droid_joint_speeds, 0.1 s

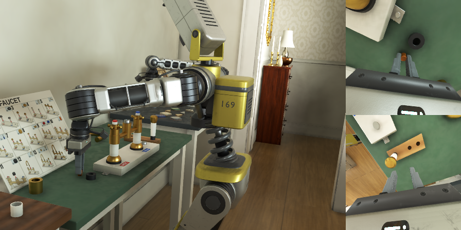R joints 95 74 -89 111 -87 95 -42, 391 -346 182, 0 0 -100, 98 -19 0, 35. L joints 80 46 -101 103 -101 74 -106, 425 198 22, 0 0 -100, -26 97 0, 14. Torso joints 402. Base. Camera -290 1269 502, 32 -92 -20, -94 -34 6

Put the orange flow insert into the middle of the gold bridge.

[0.00, 0.00, 0.00, 0.00, 0.00, 0.00, 0.00, 0.68, 0.04, 0.02, 0.02, 0.04, 0.04, 0.05, 0.00, 1.00, 0.000, 0.000, 0.000, 0.00]
